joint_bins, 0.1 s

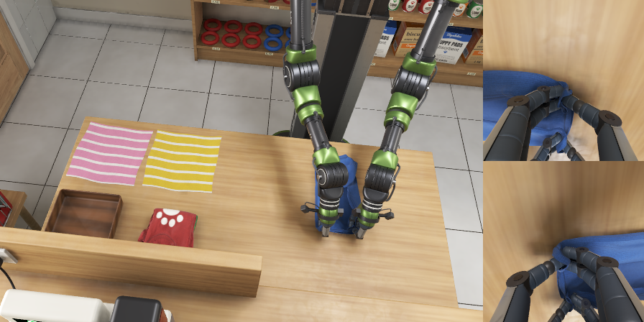R joints -21 18 62 -12 -44 -152, 587 -30 17, -5 8 -100, -100 -2 5, 0, tips 0 -5 141, 12 7 144, -12 8 144. L joints -16 13 68 -9 -44 -156, 581 75 17, -4 -9 -100, 100 1 -4, 0, tips 0 7 141, 12 -8 144, -12 -8 144. Torso joints 727. Base. Camera 1259 -281 1356, -56 -3 -83, -11 99 4

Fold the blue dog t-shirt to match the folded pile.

128 128 128 128 128 128 0 128 128 128 128 128 128 128 128 128 128 128 128 128 128 128 0 128 128 128 128 128 128 128 128 128 128 128 128 128
